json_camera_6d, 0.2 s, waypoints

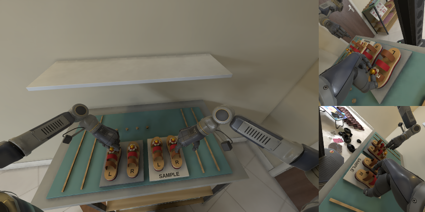R 119 200 564, 0 73 68, -99 8 -8, 43, tips 15 7 125, 15 87 125, 7 43 74, -10 40 66, -22 39 59. L -235 216 622, 5 75 66, -94 -19 28, 13, tips 17 -28 107, 17 -67 108, 6 -44 74, -10 -40 66, -21 -39 59. Base. Camera 669, 0 -73 -68
{"right": {"position": [0.119, 0.200, 0.564], "rotation": [0.116, 0.677, -0.727, -0.993, 0.081, -0.083], "gripper": 0.043, "thumb": [0.015, 0.007, 0.125], "index": [0.015, 0.087, 0.125], "middle": [0.007, 0.043, 0.074], "ring": [-0.010, 0.040, 0.066], "little": [-0.022, 0.039, 0.059]}, "left": {"position": [-0.235, 0.216, 0.622], "rotation": [-0.335, 0.639, -0.693, -0.941, -0.188, 0.281], "gripper": 0.013, "thumb": [0.017, -0.028, 0.107], "index": [0.017, -0.067, 0.108], "middle": [0.006, -0.044, 0.074], "ring": [-0.010, -0.040, 0.066], "little": [-0.021, -0.039, 0.059]}, "base": [0.000, 0.000, 0.000]}

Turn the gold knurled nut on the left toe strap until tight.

{"right": {"position": [0.119, 0.200, 0.564], "rotation": [0.116, 0.677, -0.727, -0.993, 0.081, -0.083], "gripper": 0.043, "thumb": [0.015, 0.007, 0.125], "index": [0.015, 0.086, 0.125], "middle": [0.007, 0.043, 0.074], "ring": [-0.010, 0.040, 0.066], "little": [-0.021, 0.039, 0.059]}, "left": {"position": [-0.235, 0.215, 0.622], "rotation": [-0.175, 0.666, -0.725, -0.983, -0.082, 0.162], "gripper": 0.013, "thumb": [0.017, -0.028, 0.107], "index": [0.017, -0.067, 0.108], "middle": [0.006, -0.044, 0.073], "ring": [-0.010, -0.040, 0.066], "little": [-0.021, -0.039, 0.059]}, "base": [0.000, 0.000, 0.000]}
